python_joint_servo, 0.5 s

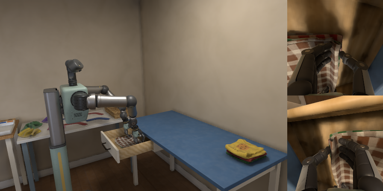R joints 86 11 -126 83 -48 -15 -18, 586 -64 756, 28 1 -96, -96 0 -28, 19, tips 0 -19 145, 23 18 147, 0 17 146, -23 18 147. L joints 87 26 -126 90 -44 -17 -27, 583 162 756, 28 -2 -96, 96 3 28, 19, tips 0 19 145, 23 -17 146, 0 -17 146, -23 -17 147. Torso joints 753. Base. Camera -110 -1565 1559, 44 88 -21, 89 -45 -5
right.servo_j([1.504, 0.198, -2.194, 1.443, -0.831, -0.265, -0.311])
right.gripper.move(0.019)
right.move_thumb(0.000, -0.019, 0.145)
right.move_index(0.023, 0.018, 0.147)
right.move_middle(0.000, 0.017, 0.146)
right.move_ring(-0.023, 0.018, 0.147)
left.servo_j([1.512, 0.462, -2.195, 1.568, -0.767, -0.299, -0.469])
left.gripper.move(0.019)
left.move_thumb(0.000, 0.019, 0.145)
left.move_index(0.023, -0.017, 0.146)
left.move_middle(0.000, -0.017, 0.146)
left.move_ring(-0.023, -0.017, 0.147)
torso.move(0.753)
base.move(0.000, 0.000, 0.000)

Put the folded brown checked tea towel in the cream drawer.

right.servo_j([1.502, 0.201, -2.196, 1.443, -0.819, -0.278, -0.316])
right.gripper.move(0.035)
right.move_thumb(0.000, -0.028, 0.145)
right.move_index(0.023, 0.026, 0.147)
right.move_middle(0.000, 0.026, 0.146)
right.move_ring(-0.023, 0.025, 0.147)
left.servo_j([1.510, 0.463, -2.194, 1.563, -0.760, -0.302, -0.475])
left.gripper.move(0.035)
left.move_thumb(0.000, 0.028, 0.145)
left.move_index(0.023, -0.026, 0.146)
left.move_middle(0.000, -0.026, 0.146)
left.move_ring(-0.023, -0.025, 0.147)
